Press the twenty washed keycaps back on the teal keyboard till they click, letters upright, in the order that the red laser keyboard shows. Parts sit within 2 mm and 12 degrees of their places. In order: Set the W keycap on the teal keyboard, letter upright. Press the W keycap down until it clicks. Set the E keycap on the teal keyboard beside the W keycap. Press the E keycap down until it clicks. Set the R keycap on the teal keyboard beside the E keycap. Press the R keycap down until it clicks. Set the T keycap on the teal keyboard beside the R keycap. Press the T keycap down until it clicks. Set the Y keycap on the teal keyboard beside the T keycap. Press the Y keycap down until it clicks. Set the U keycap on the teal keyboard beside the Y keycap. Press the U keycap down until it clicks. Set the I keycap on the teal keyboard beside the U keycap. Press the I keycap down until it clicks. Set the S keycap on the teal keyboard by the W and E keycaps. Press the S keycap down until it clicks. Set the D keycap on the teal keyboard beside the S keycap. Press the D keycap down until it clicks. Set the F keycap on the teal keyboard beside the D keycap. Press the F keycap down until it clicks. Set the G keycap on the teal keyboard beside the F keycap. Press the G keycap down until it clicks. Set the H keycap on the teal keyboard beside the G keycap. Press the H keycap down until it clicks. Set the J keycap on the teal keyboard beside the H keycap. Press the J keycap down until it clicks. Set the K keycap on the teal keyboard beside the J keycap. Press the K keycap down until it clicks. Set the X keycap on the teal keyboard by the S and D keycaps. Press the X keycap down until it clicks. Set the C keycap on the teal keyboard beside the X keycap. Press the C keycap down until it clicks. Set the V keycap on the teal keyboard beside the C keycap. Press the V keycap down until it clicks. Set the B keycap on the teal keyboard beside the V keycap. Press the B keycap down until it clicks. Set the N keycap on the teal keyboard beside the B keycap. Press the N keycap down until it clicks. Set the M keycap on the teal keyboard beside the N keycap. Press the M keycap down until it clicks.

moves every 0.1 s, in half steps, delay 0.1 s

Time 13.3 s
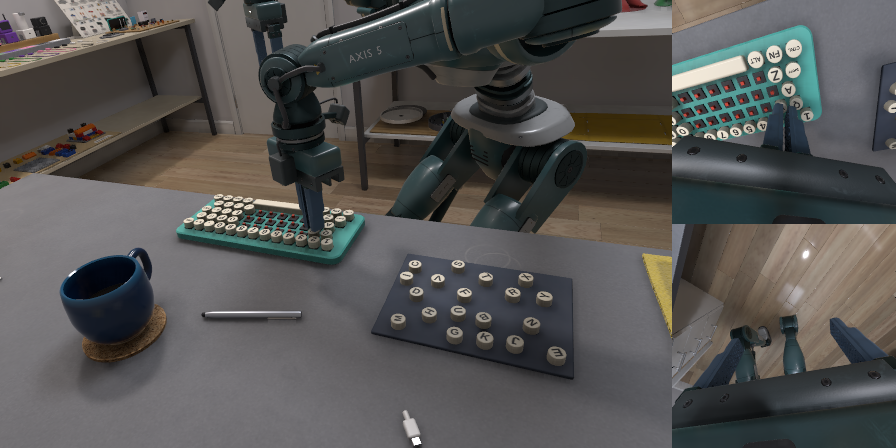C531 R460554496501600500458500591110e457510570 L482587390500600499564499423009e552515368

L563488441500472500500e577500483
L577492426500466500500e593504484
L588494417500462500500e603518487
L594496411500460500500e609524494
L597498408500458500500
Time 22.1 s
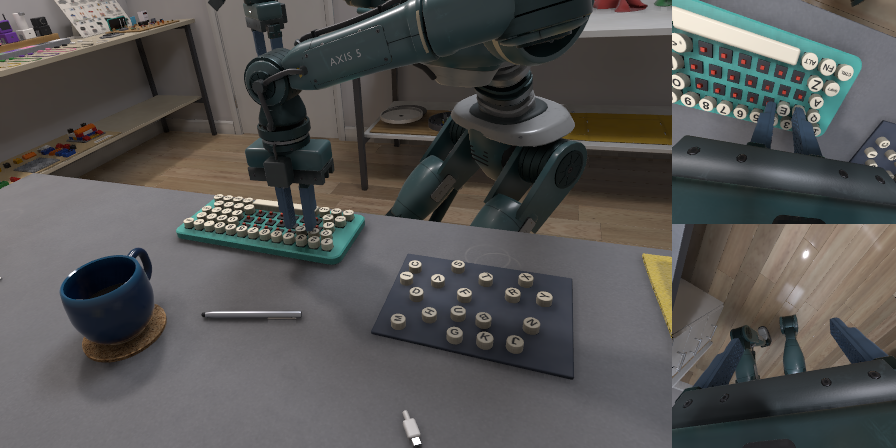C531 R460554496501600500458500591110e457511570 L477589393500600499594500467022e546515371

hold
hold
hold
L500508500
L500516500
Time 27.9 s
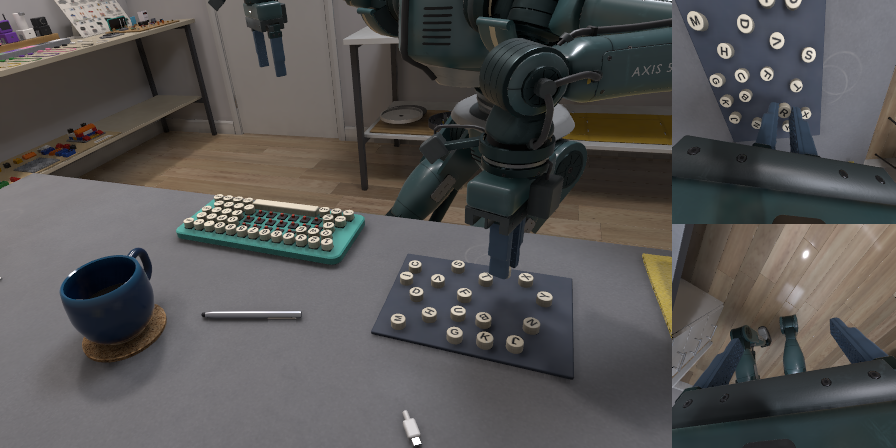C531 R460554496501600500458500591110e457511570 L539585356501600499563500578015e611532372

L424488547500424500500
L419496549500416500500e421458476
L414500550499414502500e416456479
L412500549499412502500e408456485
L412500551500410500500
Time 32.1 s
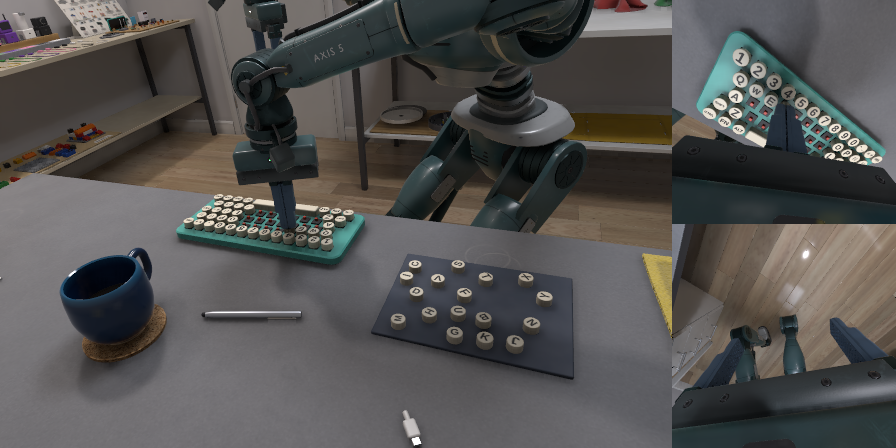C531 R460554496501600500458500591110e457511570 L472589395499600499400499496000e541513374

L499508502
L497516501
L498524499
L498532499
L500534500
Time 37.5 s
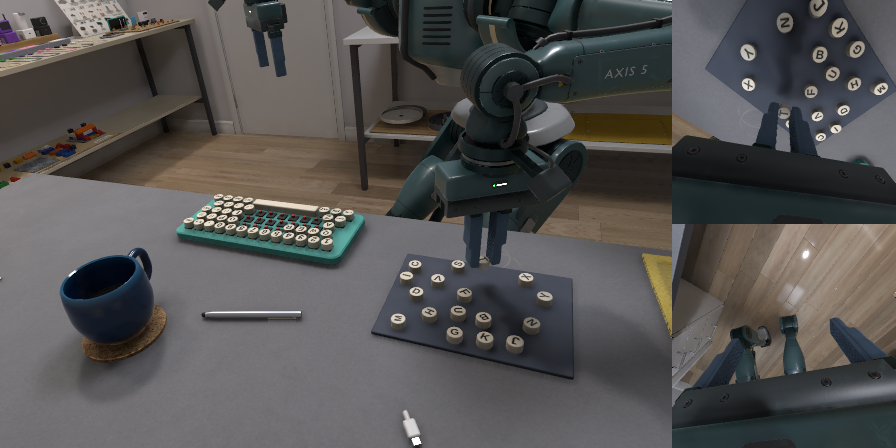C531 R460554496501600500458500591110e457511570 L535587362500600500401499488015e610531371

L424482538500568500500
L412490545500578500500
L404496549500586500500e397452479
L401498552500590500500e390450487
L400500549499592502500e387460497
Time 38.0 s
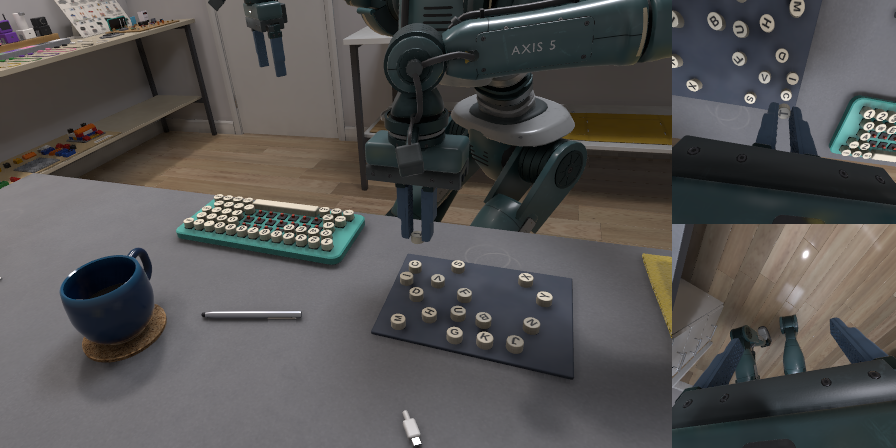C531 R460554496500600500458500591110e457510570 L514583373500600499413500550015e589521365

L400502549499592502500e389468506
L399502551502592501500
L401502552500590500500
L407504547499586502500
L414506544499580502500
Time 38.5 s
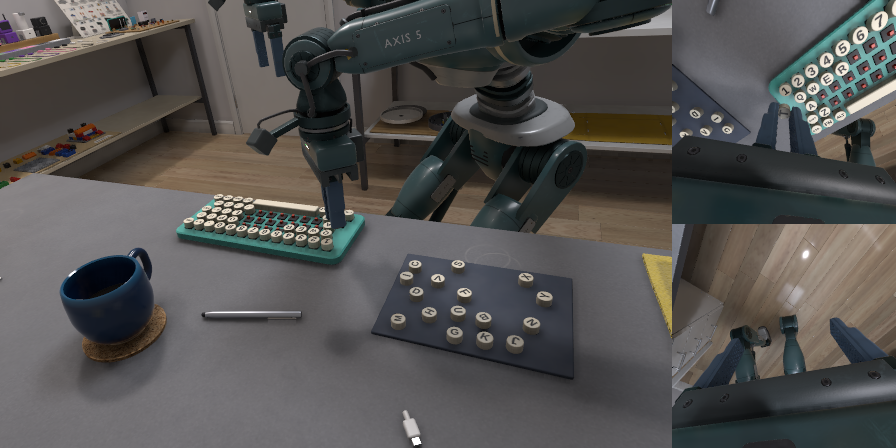C531 R460554496500600500458500591110e457511570 L488583386500600499479501598015e559513367

L425510537500570500500e423500530
L437512532500558500500
L455510523500542500500
L467508517499530502500
L480506510499518502500
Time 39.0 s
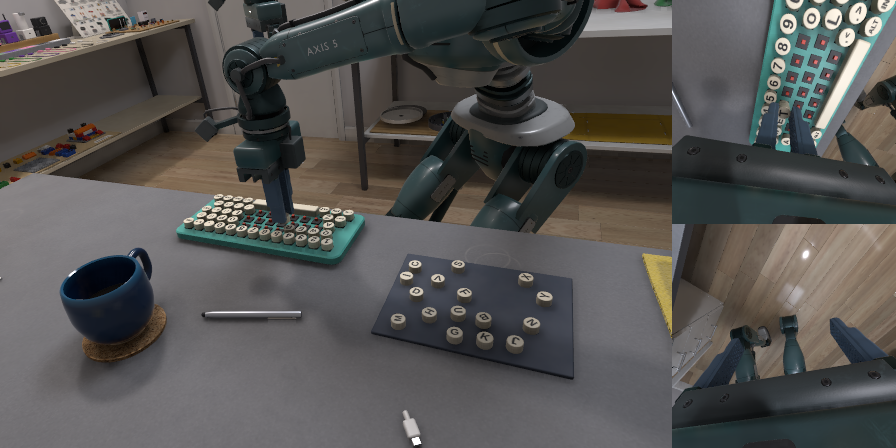C531 R460554496500600500458500591110e457511570 L469585396500600499537501593015e539514374

L490504505500510500500
L496502501
hold
hold
hold
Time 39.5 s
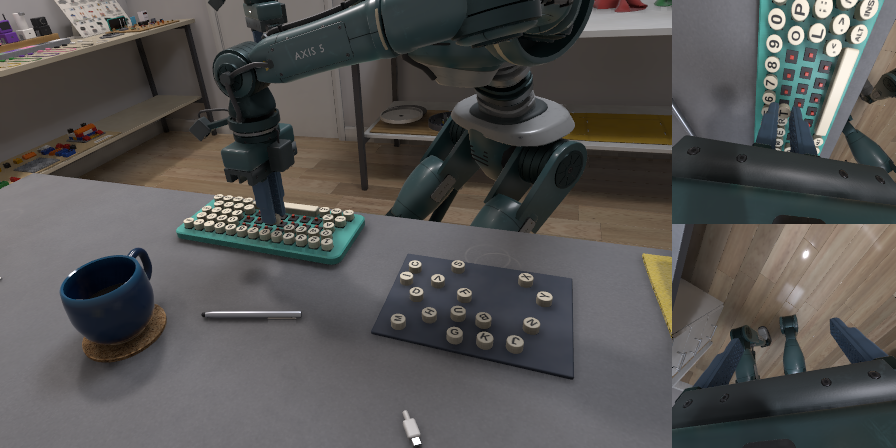C531 R460554496501600500458500591110e457511570 L466586397500600499546501589015e536515376

L503508499502500501500
L503514499502498501500
L503516499
L500512500
hold
L500502500
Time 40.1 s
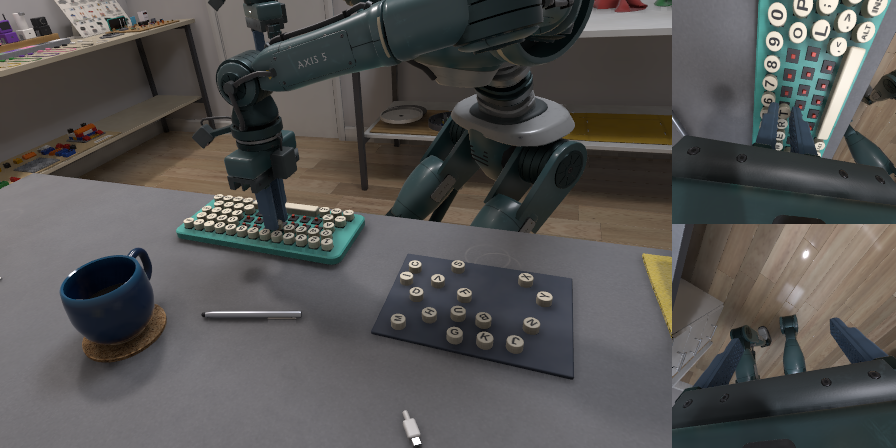C531 R460554496501600500458500591110e457511570 L467589397500600500545500589015e536517375

hold
hold
L500500500500500500510
L500500500500500500507
hold
hold
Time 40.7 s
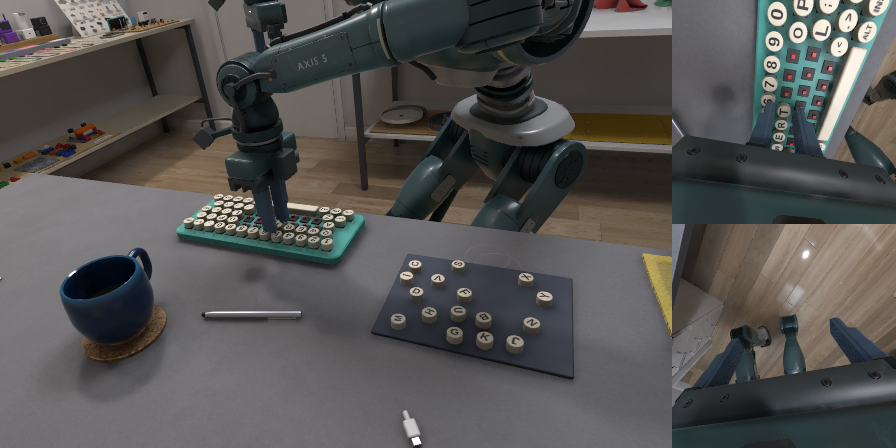C531 R460554496501600500458500591110e457511570 L467589397500600500545500589022e536517375

L500498500
L500496500
L500494500
hold
hold
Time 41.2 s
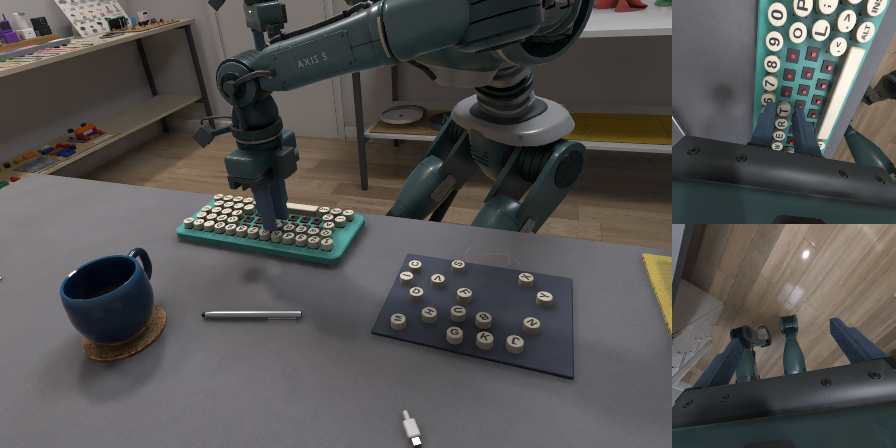C531 R460554496501600500458500591110e457511570 L467589397500600500545500589022e537517375

hold
L500500500500500500478
hold
hold
hold
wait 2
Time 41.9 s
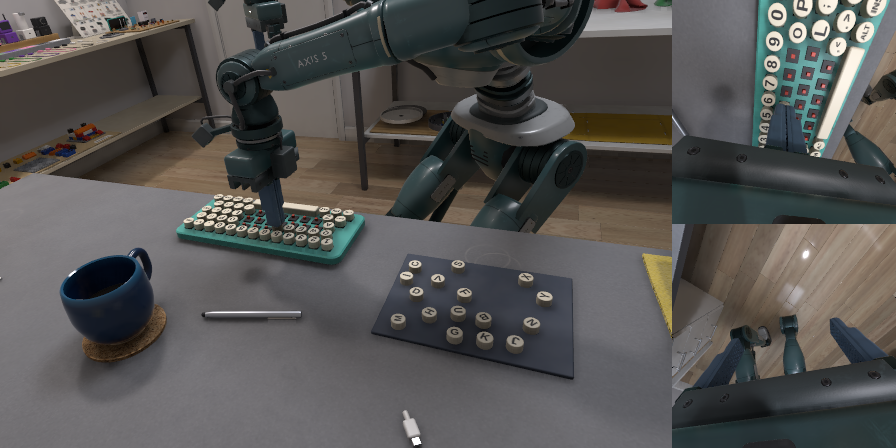C531 R460554496501600500458500591110e457511570 L467589397500600500545500589000e537517375

L500504500
L500512500
L500520500
L500528500
L500532500
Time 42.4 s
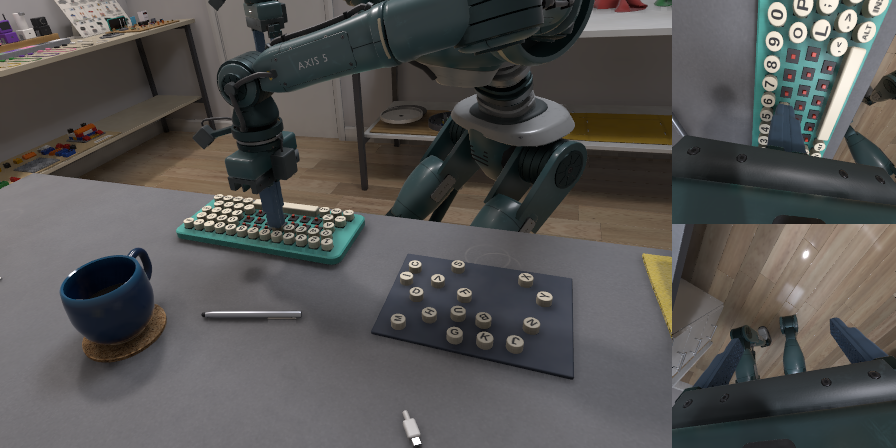C531 R460554496500600500458500591110e457511570 L467589397499600500545500589000e537517375

hold
L500520500
L500502500e499492502
L500492500
L500490500
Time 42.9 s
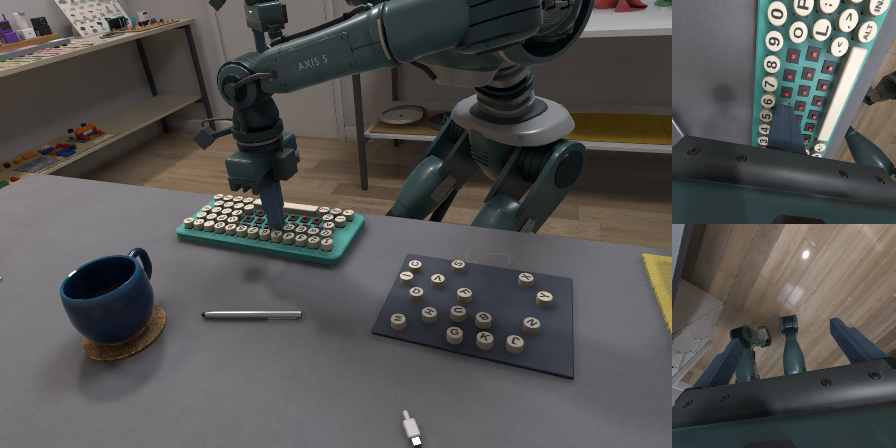C531 R460554496501600500458500591110e457511570 L467590397500600500545500589000e536517375

hold
hold
hold
L508494496500498500523
L518488491
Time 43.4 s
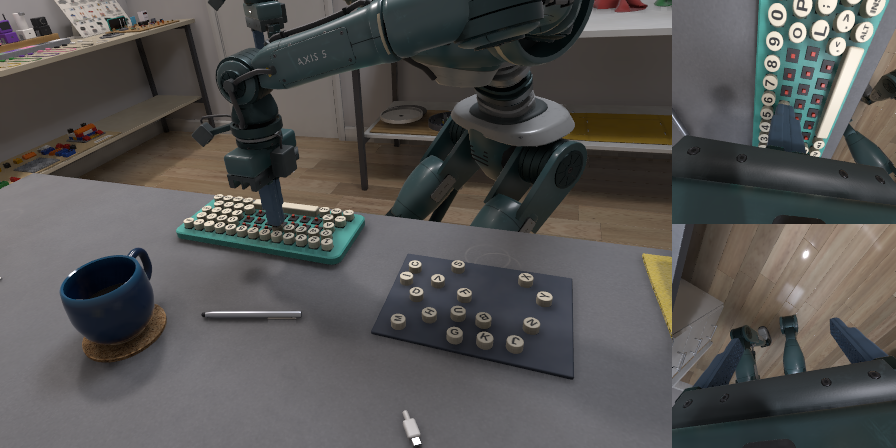C531 R460554496501600500458500591110e457511570 L467588397500600500545500589000e537516375

L536486480500494500500
L557486468500488500500
L580488455500482500500
L600492444500478500500
L615494437501476498500e622504468
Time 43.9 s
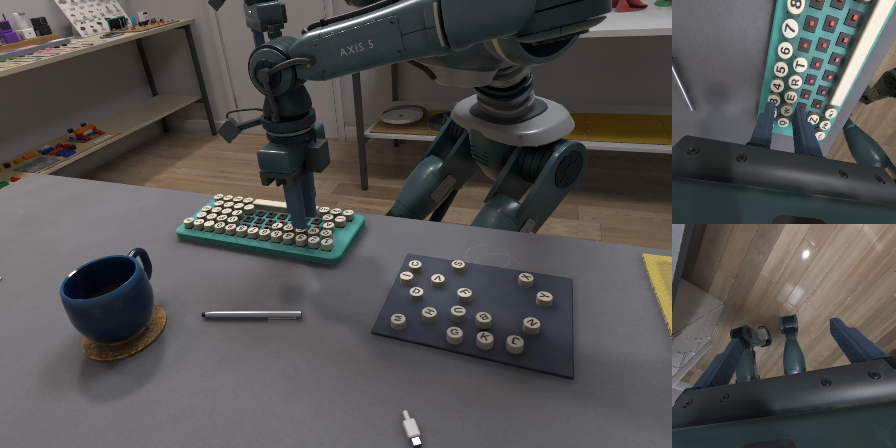C531 R460554496501600500458500591110e457511570 L482585389499600500535500594023e550515369

L623496433501474498500
L625498431501474498500
L625502431499474497500
L626502430498474499500
L625504431500474500500
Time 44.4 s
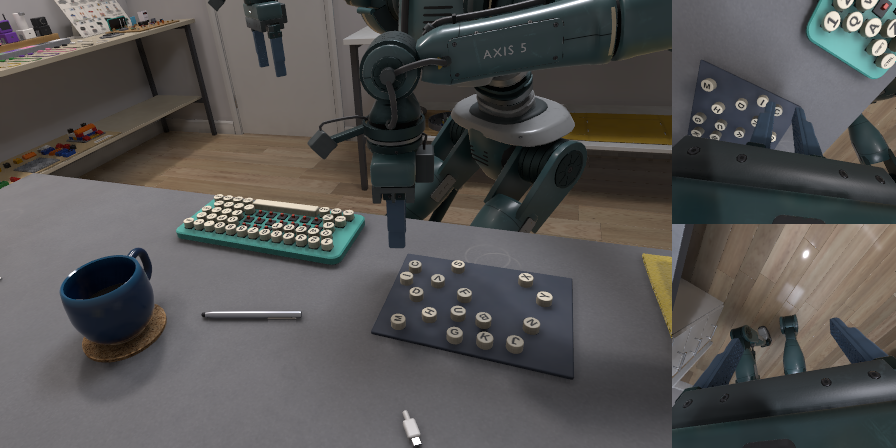C531 R460554496501600500458500591110e457510570 L514584371500600500512500599023e585520364

L618508433501474498500
L608512439499478497500
L595516447499480497500e576542539
L579518456499484497500e558540536
L557516466501488498500
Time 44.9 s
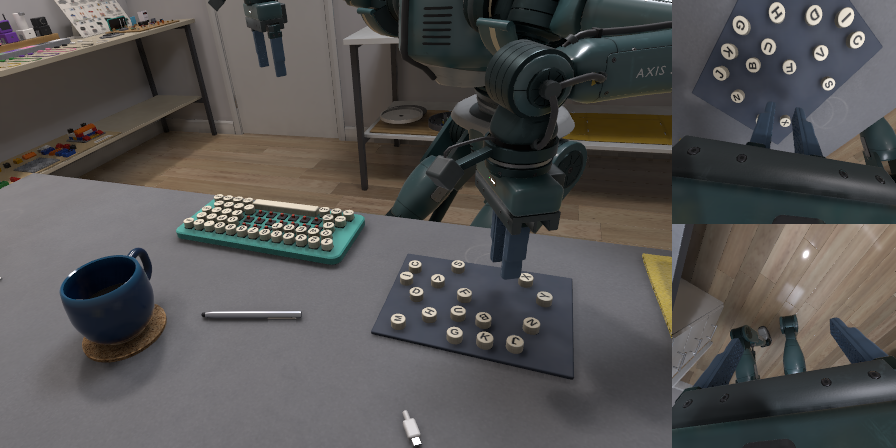C531 R460554496501600500458500591110e457511570 L543587355500600500491500600023e614533373

L540514475500492500500
L526512485498494499500
L513508492
L506502496
hold
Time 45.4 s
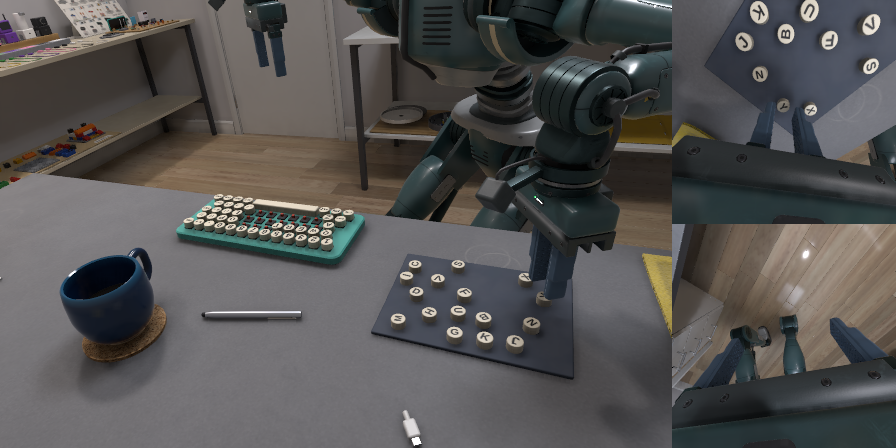C531 R460554496501600500458500591110e457511570 L551590351500600499485501599023e621538378

hold
hold
L497508501
L498516499
L500518500
L500514500
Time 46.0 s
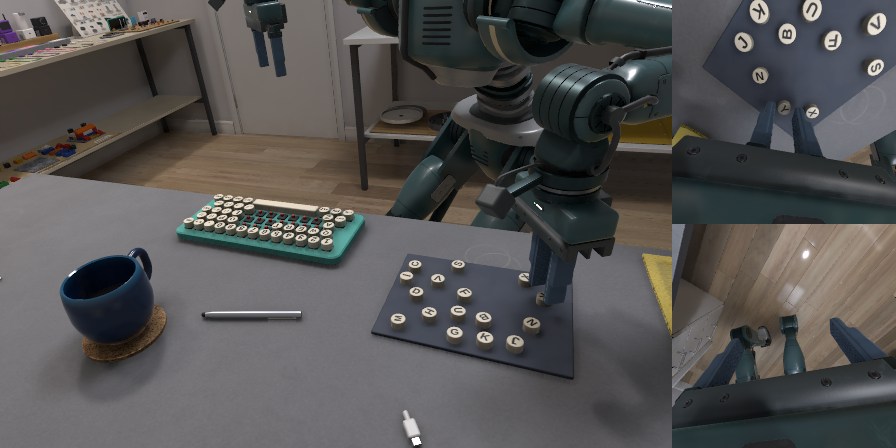C531 R460554496501600500458500591110e457511570 L551592350500600499485501599023e621537378

L500510500
L500504500
hold
hold
L500500500502500501477
hold
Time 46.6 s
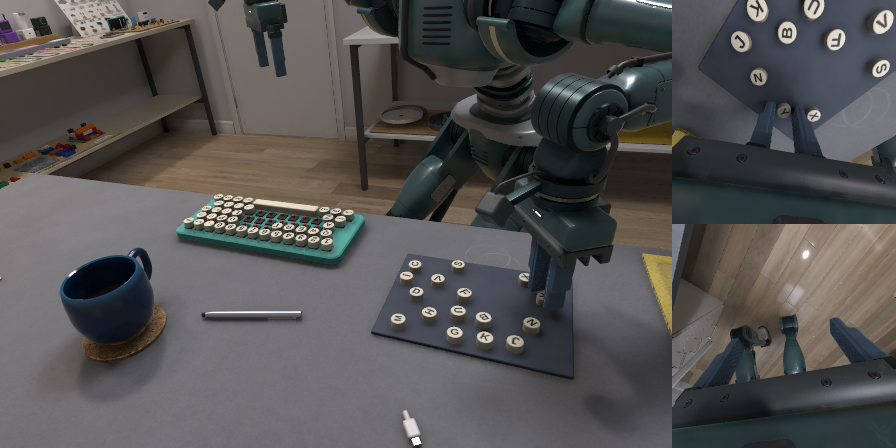C531 R460554496501600500458500591110e457511570 L551594351500600499485501599023e621537378

hold
hold
hold
hold
L500484500
L497468501500498500500
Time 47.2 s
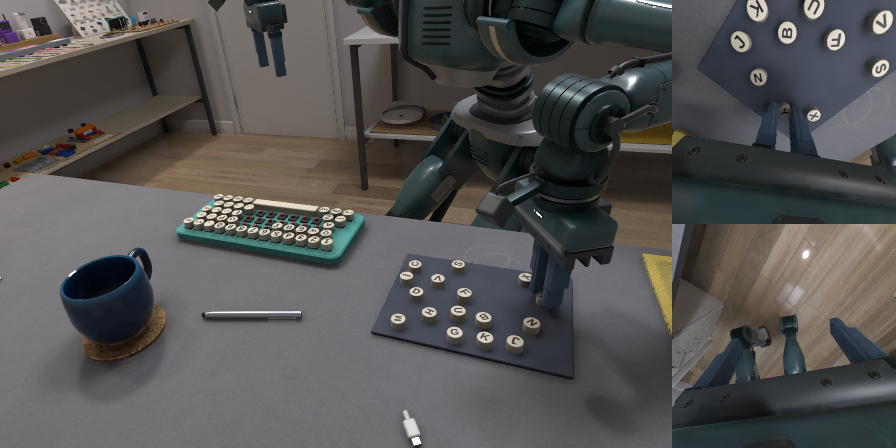C531 R460554496501600500458500591110e457511570 L551594351500600500485500599015e621537378

L487462506500492500500
L472464516501484498500
L448470529501472498500
L426476541500460500500
L405484551500448500500
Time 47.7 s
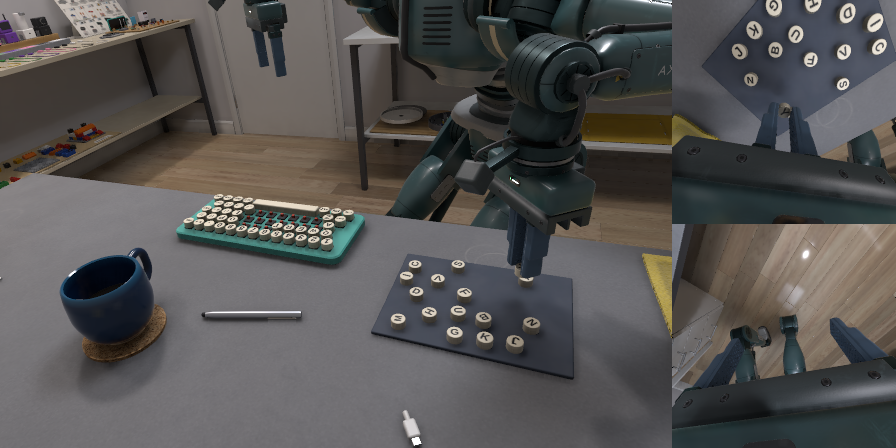C531 R460554496501600500458500591110e457511570 L543585355501600500470500595015e617535375

L390490561500440500500
L380496566500434500500
L375500569500430500500e373442469
L373500568499428502500e367444482
L371498567499428502500e360450497
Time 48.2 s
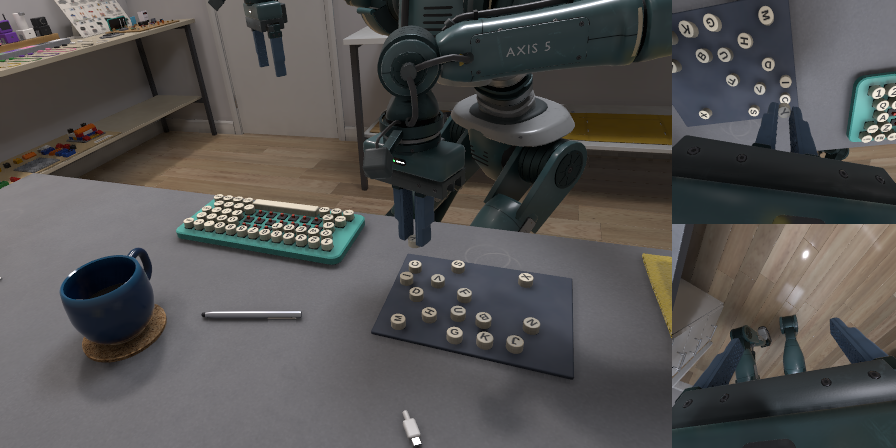C531 R460554496500600500458500591110e457510570 L513583372501600499423501564015e590522365

L372502570499428502500
L373502568499430502500
L378504563499434502500
L388506558501438503500
L404508551499446504500e405494540
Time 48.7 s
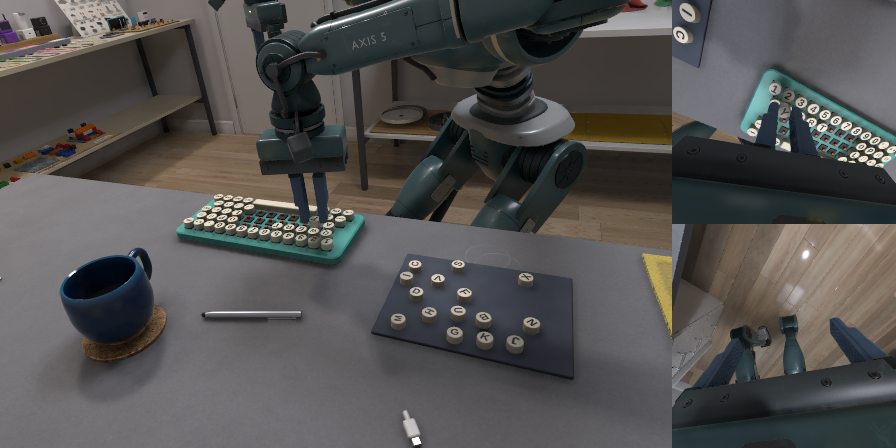C531 R460554496500600500458500591110e457511570 L483583388501600499401501513015e553513368

L419510541499456504500e422494540
L440510529499468502500
L458510520502476501500
L473506512499486502500
L485504508499492502500
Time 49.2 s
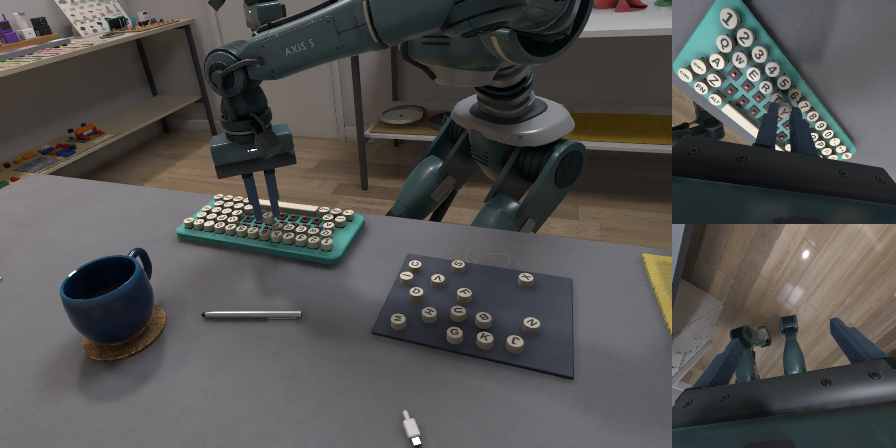C531 R460554496501600500458500591110e457511570 L463586399500600500403500475015e533513378

hold
hold
hold
L501506498
L501514498500498500500
L500516500
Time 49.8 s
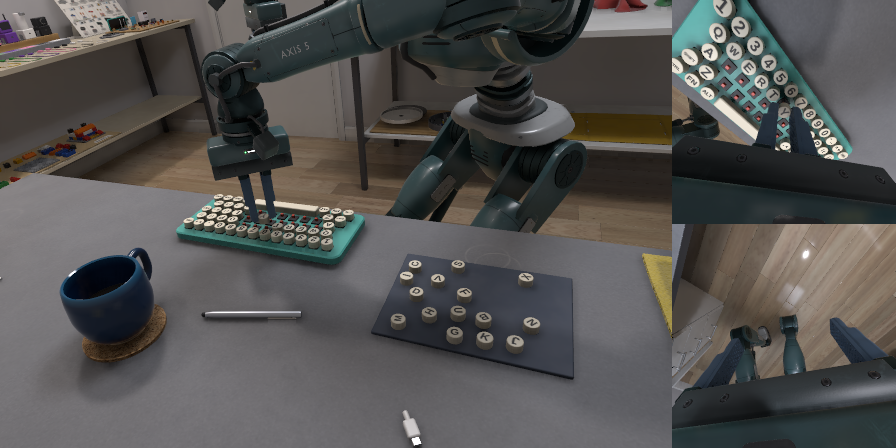C531 R460554496501600500458500591110e457511570 L462587399499600499404499473015e532514379

L500512500
hold
hold
hold
L500502500
L502504501502502501500
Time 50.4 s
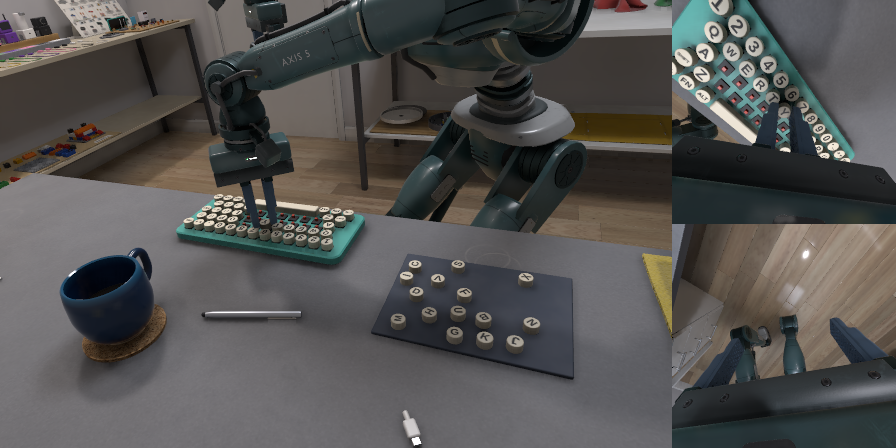C531 R460554496501600500458500591110e457511570 L462589399499600499404499472015e532515379

hold
hold
hold
L501502498501500498510
L501502498501500498506
hold
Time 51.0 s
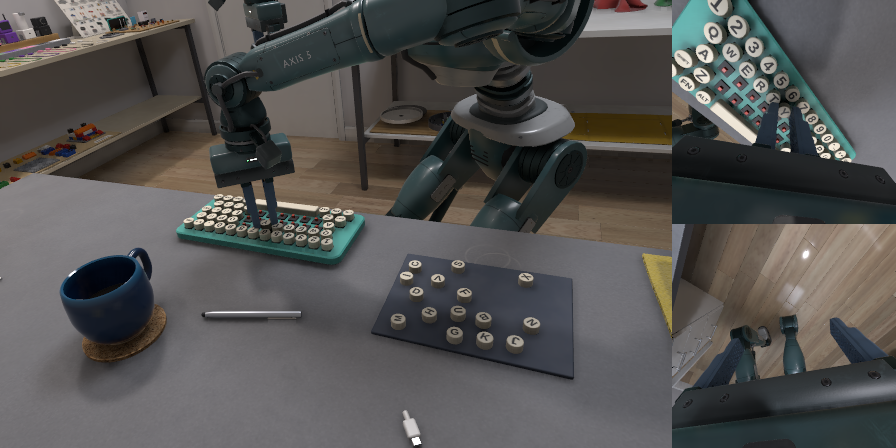C531 R460554496501600500458500591110e457511570 L462589399500600500404500473015e532515378

hold
L500500500
L500496500
hold
L500496500
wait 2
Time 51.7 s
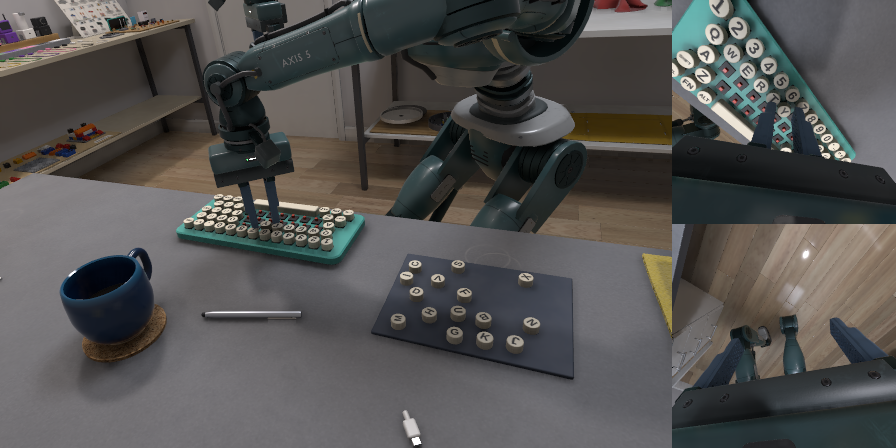C531 R460554496501600500458500591110e457511570 L462589399500600500404500473021e532515378

hold
L500500500500500500478
hold
hold
hold
hold
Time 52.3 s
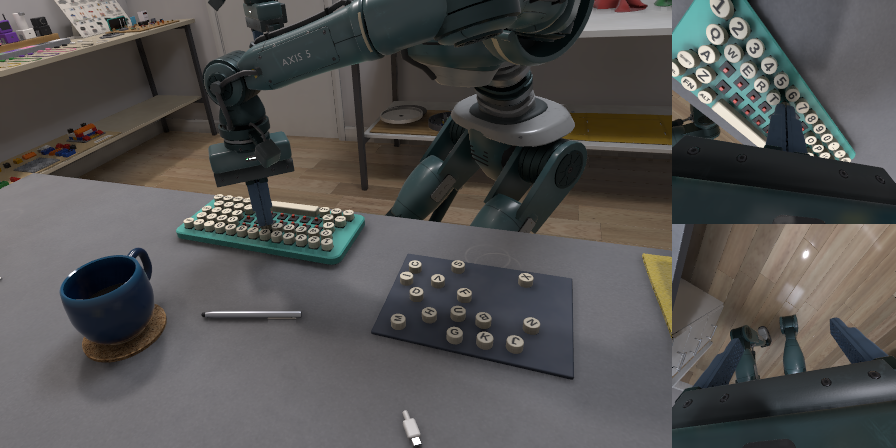C531 R460554496501600500458500591110e457511570 L462589399500600500404500473000e532515378

hold
L499504502
L497510501
L497516501
L500528500
L500532500
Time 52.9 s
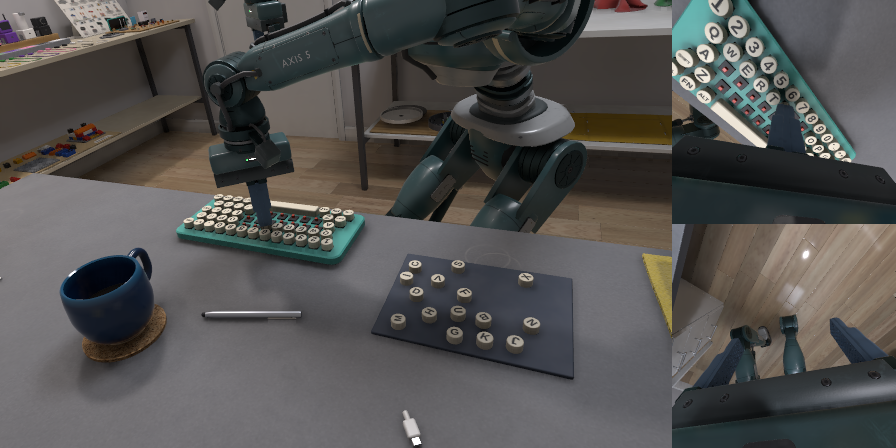C531 R460554496500600500458500591110e457510570 L462589399500600500404500472000e532515379

L500532500
L500520500
L500502500
L500492500
L498490499499500502500
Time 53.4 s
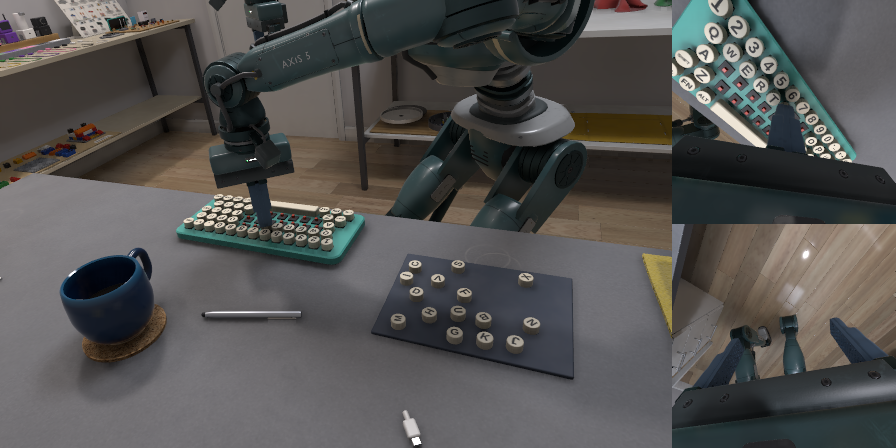C531 R460554496501600500458500591110e457511570 L462590399500600500404500473000e531516379

hold
L500498500
hold
L503496499500500500523
L508492494500498500500
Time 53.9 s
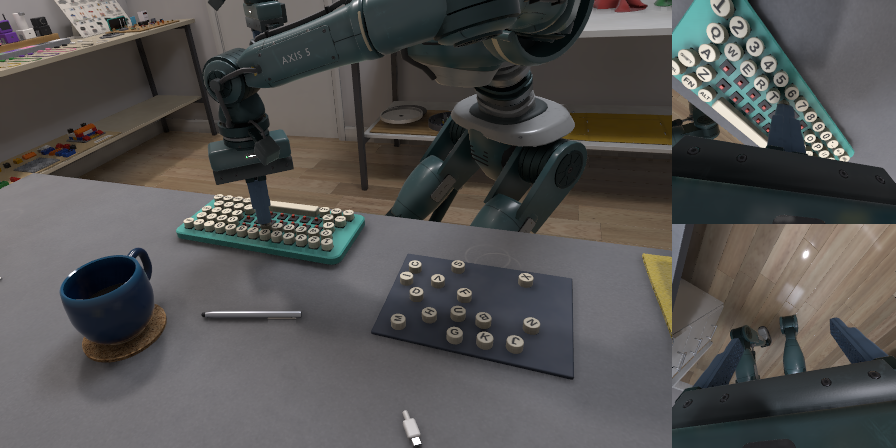C531 R460554496501600500458500591110e457511570 L462588399499600500404499472000e532515378

L520488483500494500500
L535486471500488500500e536486480
L552488456500482500500e553482473
L569490445500476500500e572490465
L582492434501472498500e588498461
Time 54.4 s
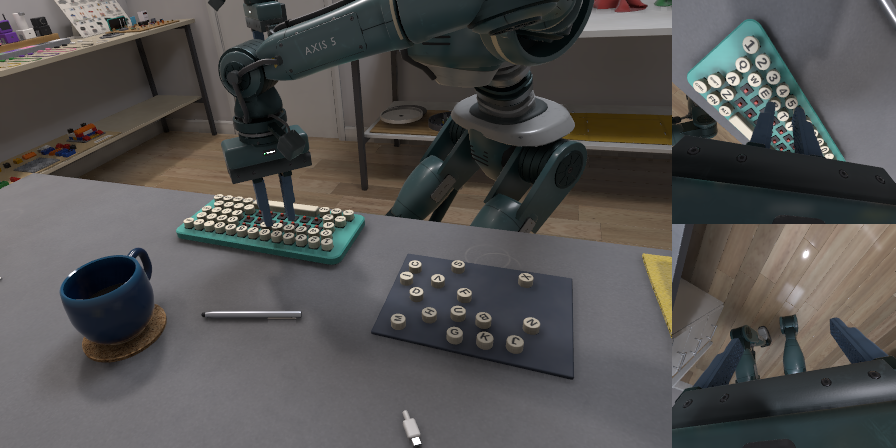C531 R460554496501600500458500591110e457511570 L471585392499600499407499463023e540512374

L591494427501470498500
L594498423500468500500
L595500422498466499500
L595502422499466497500
L594502423500468500500e599520492
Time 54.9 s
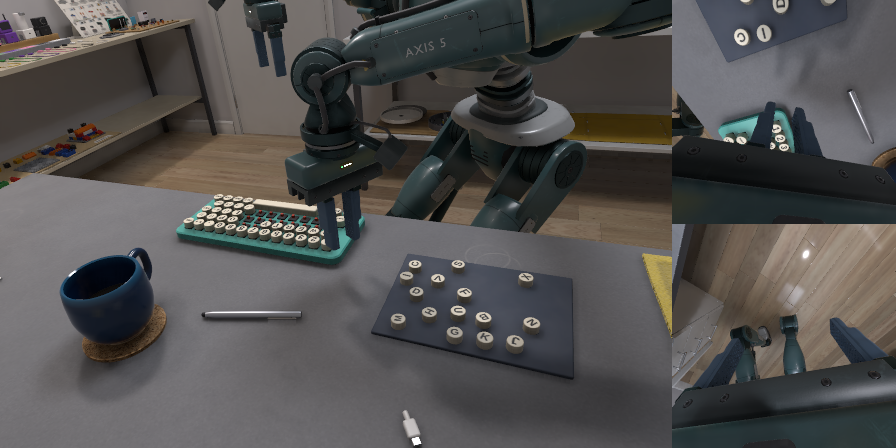C531 R460554496501600500458500591110e457511570 L495584372500600499422499437023e566514365

L592506425500470500500
L586510431500470500500
L575516436499474497500
L564518445499478497500
L552518458500482500500
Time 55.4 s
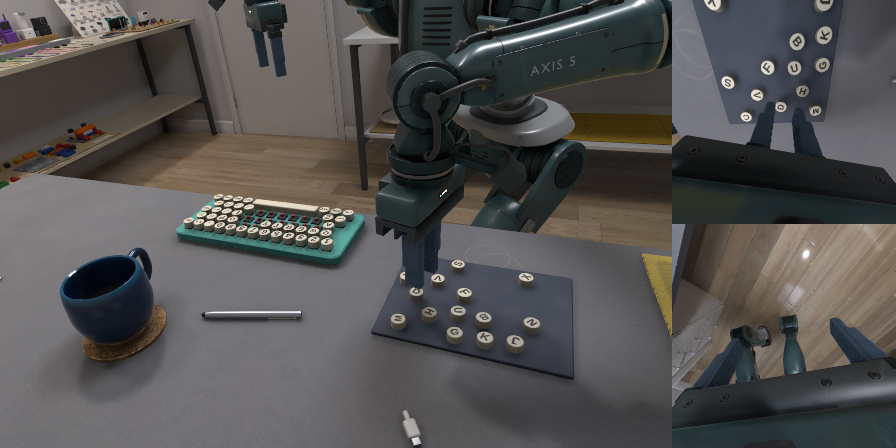C531 R460554496501600500458500591110e457511570 L518587353500600499441499419023e590522365

L537516470500488500500
L523512480498492499500
L512508489
L506506494500498500500
hold
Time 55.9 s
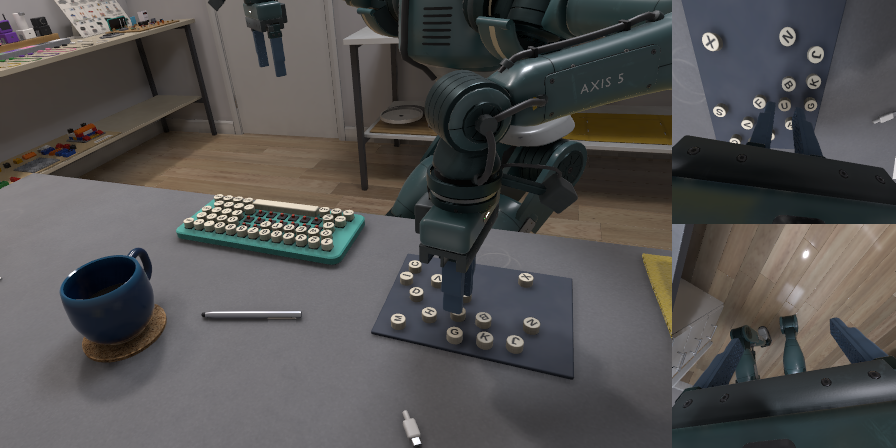C531 R460554496501600500458500591110e457511570 L525590347500600499448499414023e597526366

hold
hold
L499508502
L500516500
L500518500
L498514499
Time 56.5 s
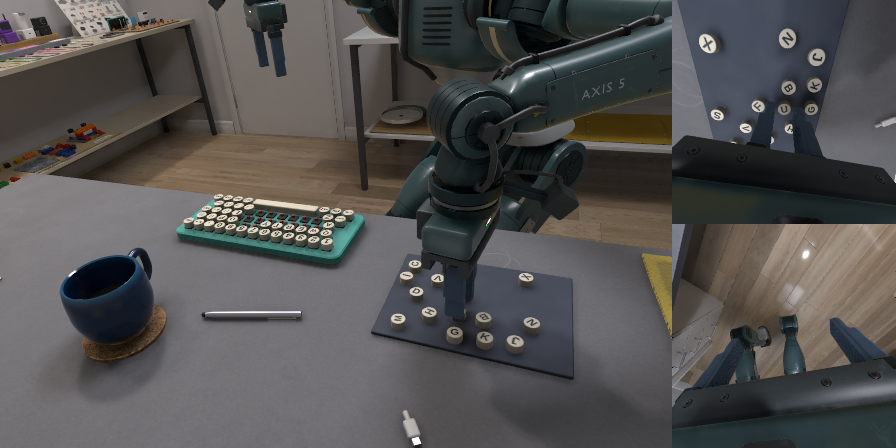C531 R460554496501600500458500591110e457511570 L526592347500600499449499414023e597526366

L500508500
hold
L500500500
hold
L500500500500500500477
L500500500
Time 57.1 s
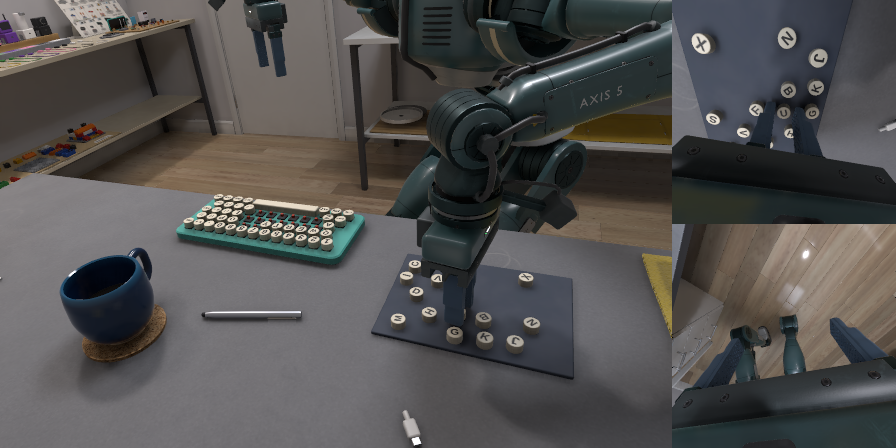C531 R460554496501600500458500591110e457511570 L525594347500600499449499414023e597526366

hold
hold
hold
hold
L500484500
L497468501
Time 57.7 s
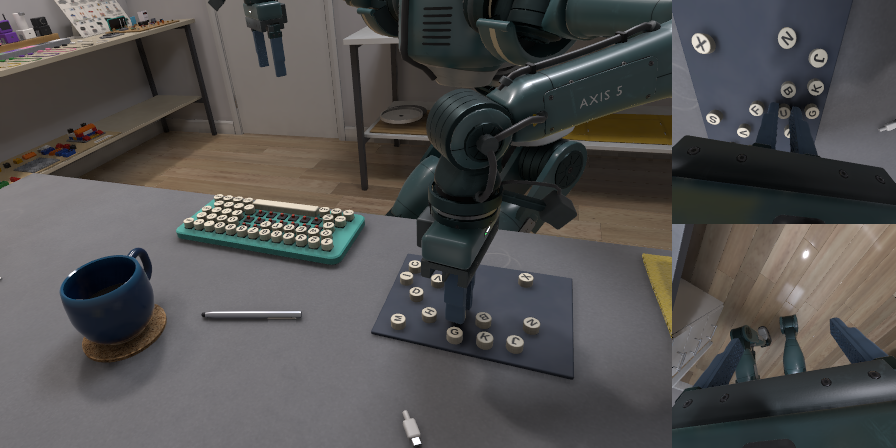C531 R460554496501600500458500591110e457511570 L526594347500600499449499414015e597526366

L489462509500508500500
L477464518500518500500
L460468531500532500500
L443474545501544498500
L426484558501556498500
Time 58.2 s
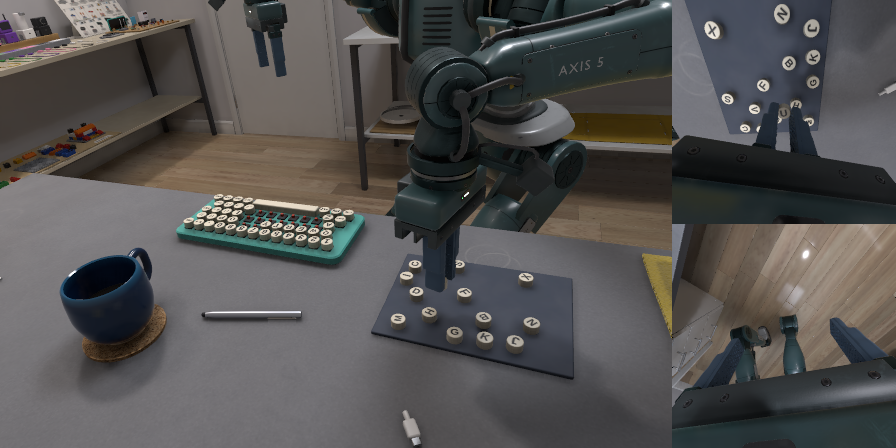C531 R460554496500600500458500591110e457511570 L519584352500600499435499424015e594524365

L415490567500566500500
L409496573501572503500
L404498576502576501500e405470503
L404500576500576500500
L402500575499576502500
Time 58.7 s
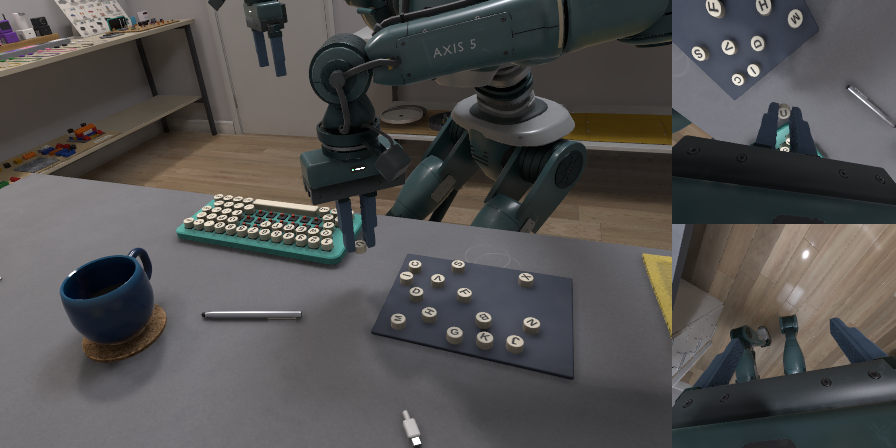C531 R460554496500600500458500591110e457511570 L496583371500600499403500478015e572517364

L403502578500576500500
L404502576502576501500
L407504573501572503500e402496537
L416508565499566502500
L429510557500556500500
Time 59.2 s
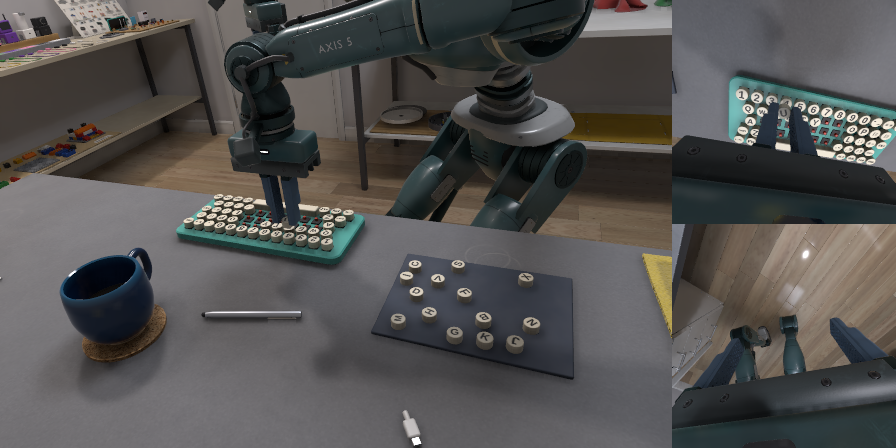C531 R460554496500600500458500591110e457511570 L470583391500600500410500544015e544515371

L441512546500548500500
L455510534499536502500
L467508525499526502500
L480506515502514501500
L489504507500508500500
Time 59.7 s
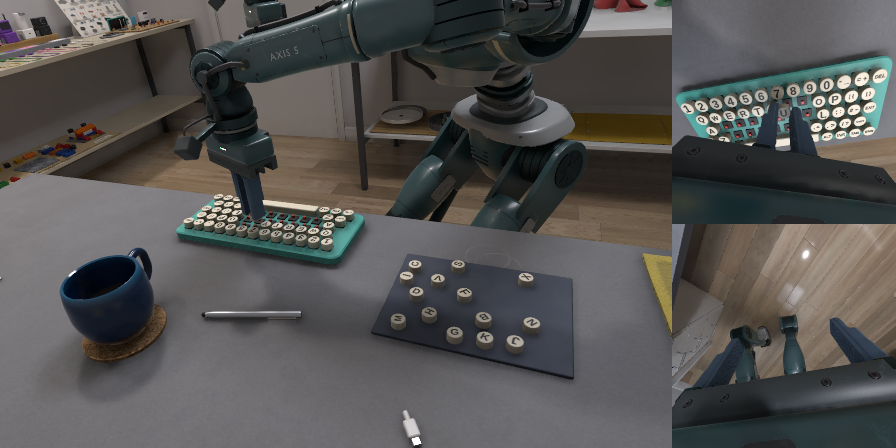C531 R460554496500600500458500591110e457510570 L458586401500600499431500573015e529517380

hold
L500502500500500500500
hold
hold
L501506498
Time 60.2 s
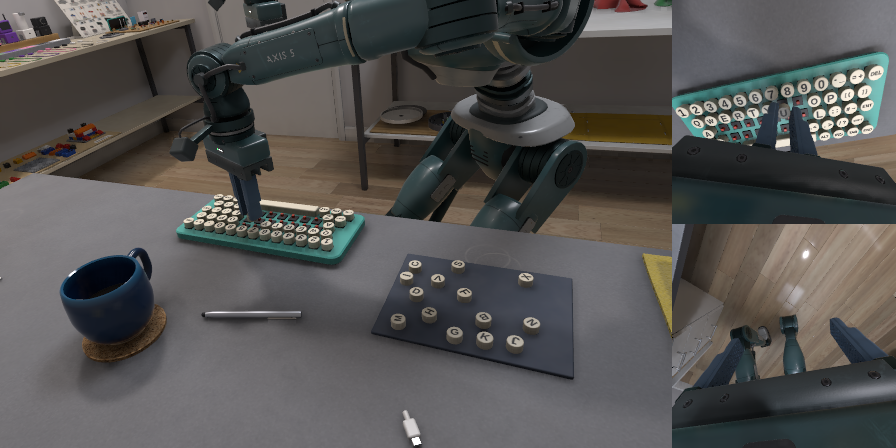C531 R460554496501600500458500591110e457511570 L457586401500600500433500574015e528518381

L503514499500498500500
L503516499
L502512501
L500506500
hold
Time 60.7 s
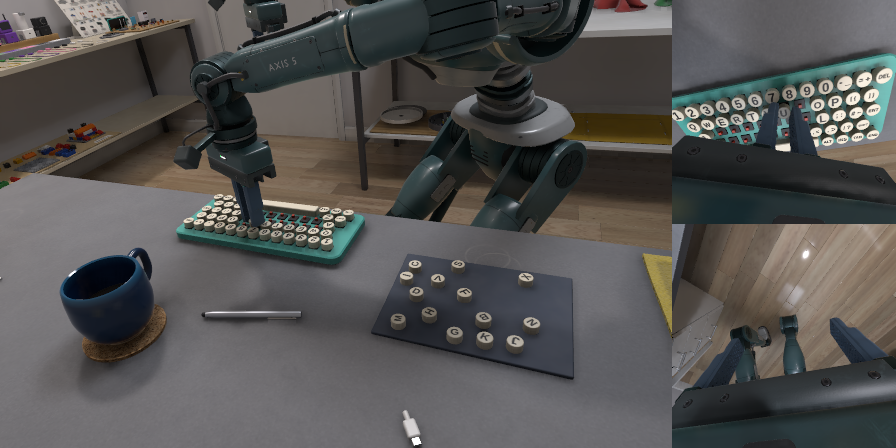C531 R460554496501600500458500591110e457511570 L457589401500600500432500573015e528519381

hold
hold
L500500500500500500510
L500500500500500500507
hold
hold
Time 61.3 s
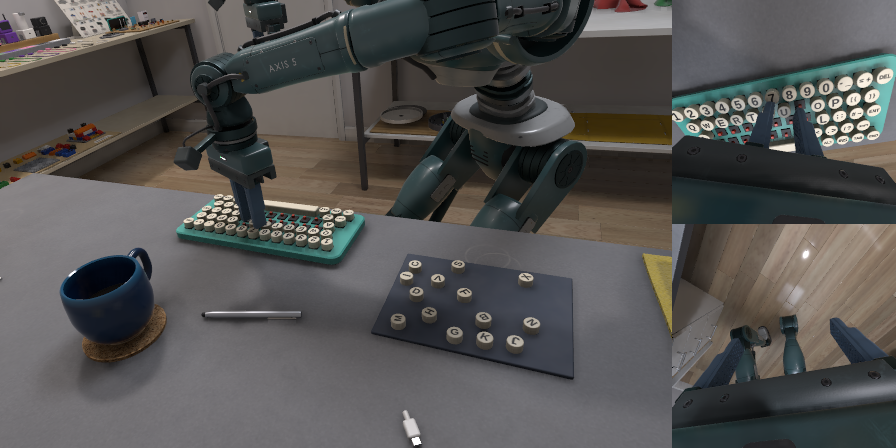C531 R460554496501600500458500591110e457511570 L457589401500600500432500573025e528519381

L500498500
L500494500
hold
L500496500
hold
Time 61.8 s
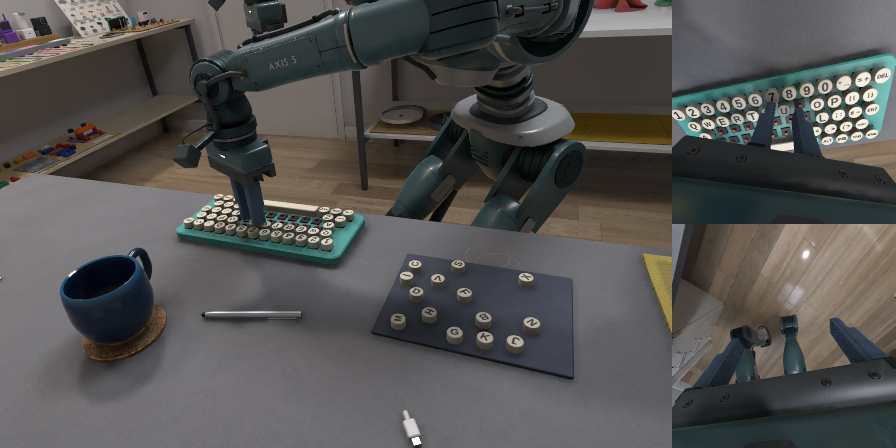C531 R460554496501600500458500591110e457510570 L457589401500600500432500573022e528519381

hold
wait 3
L500500500500500500478
hold
hold
hold
